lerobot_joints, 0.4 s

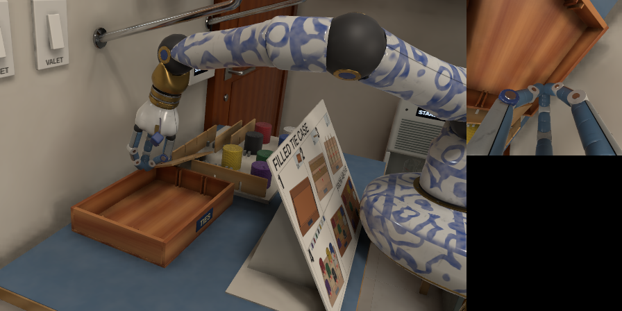R joints -50 68 -66 73 64 59 -16, 675 166 943, 28 -3 -96, 96 0 28, 0, tips 0 -8 147, 7 4 147, -6 4 147. Torso joints 581. Base. Camera 213 905 1337, 31 -87 -39, -92 -37 10
{"j1.pos": -49.9, "j2.pos": 68.3, "j3.pos": -65.7, "j4.pos": 73.3, "j5.pos": 64.2, "j6.pos": 59.0, "j7.pos": -15.9, "grip.pos": 0, "thumb_x.pos": 0.0, "thumb_y.pos": -8.3, "thumb_z.pos": 147.2, "index_x.pos": 6.8, "index_y.pos": 3.5, "index_z.pos": 147.3, "middle_x.pos": -5.8, "middle_y.pos": 3.6, "middle_z.pos": 147.5, "t1.pos": 580.7, "forward.pos": 0.0, "left.pos": 0.0, "turn_left.pos": 0.0}

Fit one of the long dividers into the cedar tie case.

{"j1.pos": -51.7, "j2.pos": 58.3, "j3.pos": -60.9, "j4.pos": 96.8, "j5.pos": 79.6, "j6.pos": 41.7, "j7.pos": -40.4, "grip.pos": 22, "thumb_x.pos": 0.0, "thumb_y.pos": -23.3, "thumb_z.pos": 146.2, "index_x.pos": 19.8, "index_y.pos": 11.5, "index_z.pos": 146.3, "middle_x.pos": -21.0, "middle_y.pos": 12.0, "middle_z.pos": 146.8, "t1.pos": 581.8, "forward.pos": 0.1, "left.pos": 0.2, "turn_left.pos": 0.0}
